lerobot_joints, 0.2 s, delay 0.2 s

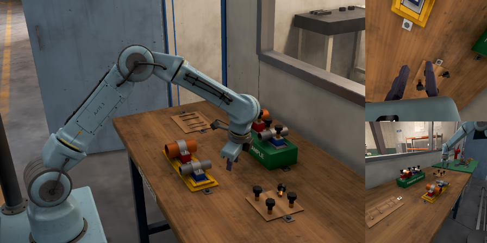R joints -6 40 -25 88 12 75 0, 616 -46 133, -1 24 -97, 79 60 14, 36. Torso joints 530. Base. Camera 99 -1048 774, 30 86 -41, 93 -35 -6
{"j1.pos": -6.3, "j2.pos": 40.2, "j3.pos": -25.0, "j4.pos": 87.7, "j5.pos": 12.1, "j6.pos": 74.8, "j7.pos": -0.3, "grip.pos": 49, "t1.pos": 529.9, "forward.pos": 0.0, "left.pos": 0.0, "turn_left.pos": 0.0}

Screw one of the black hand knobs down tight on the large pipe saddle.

{"j1.pos": -4.1, "j2.pos": 46.5, "j3.pos": -22.4, "j4.pos": 79.6, "j5.pos": 2.3, "j6.pos": 69.0, "j7.pos": -15.9, "grip.pos": 49, "t1.pos": 529.9, "forward.pos": 0.0, "left.pos": 0.0, "turn_left.pos": 0.0}
